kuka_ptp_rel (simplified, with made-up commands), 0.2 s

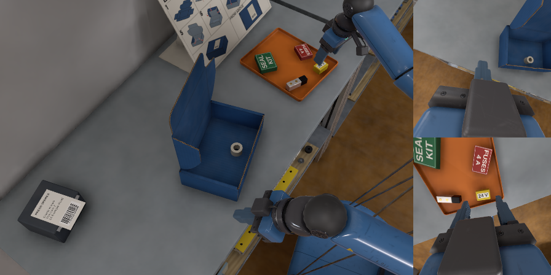R joints 37 -10 118 2 -96 -9, 350 -412 882, 18 -9 -98, -47 -88 0, 60. L joints -1 -28 135 1 -63 0, 408 207 962, 69 -3 -72, -2 -100 2, 0. Torso joints 740. Base. Camera 323 530 1818, 23 -48 -85, -92 -38 -4

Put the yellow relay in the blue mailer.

R: PTP_REL {A1 0.12, A2 0.16, A3 -0.20, A4 0.04, A5 -0.07, A6 -0.03}
L: PTP_REL {A1 -0.19, A2 0.04, A3 -0.01, A4 -0.17, A5 -0.04, A6 0.19}
